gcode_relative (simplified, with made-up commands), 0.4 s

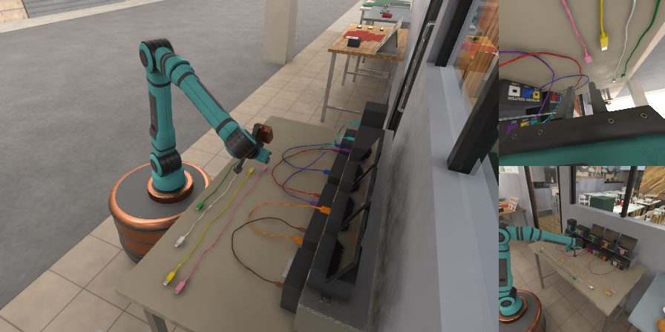R 629 -228 108, 26 69 -68, -94 35 0, 27. Camera 773 -1183 783, -17 79 -60, 98 22 1

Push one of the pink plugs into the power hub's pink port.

G91 G1 X-6.9 Y21.0 Z-7.4 A-0.2 B-0.4 C5.7 S26.7
